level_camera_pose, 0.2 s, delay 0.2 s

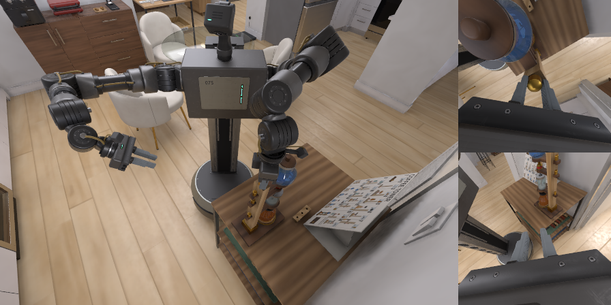R -254 575 435, 80 60 7, 9 0 -100, 24. L 118 551 345, -1 100 -1, -15 -1 -99, 28. Base. Camera 953, 2 77 64, 100 -2 0
R437644359580560507509500400024 L530638336499600499485499401028 B500500500

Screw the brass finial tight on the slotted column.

L530638336499600499412499452023
